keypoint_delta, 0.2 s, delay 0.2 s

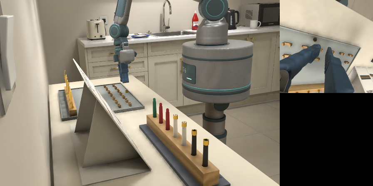R -89 361 1363, 8 97 -22, 30 -23 -92, 19. Base. Camera 444, -1 30 95, 100 4 0

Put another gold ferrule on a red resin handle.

R491520538500501501499501501 B500500500
